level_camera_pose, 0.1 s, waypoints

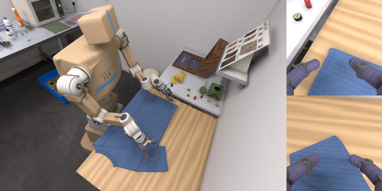R 157 872 301, 63 71 -32, -46 1 -89, 45, tips 0 -31 146, 0 30 147. L 323 873 766, 70 71 -6, -9 0 -100, 45, tips 0 31 146, 0 -30 147. Base. Camera 1795, 8 75 66, 99 -10 0
R539718325563571468454501411045t500500500i500500500 L581718441570571494491500400045t500500500i500500500 B500500500

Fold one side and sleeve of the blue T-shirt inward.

R540719325563571468454501411039t500504499i500492498 L582719441570571494491500400039t500495499i500507499
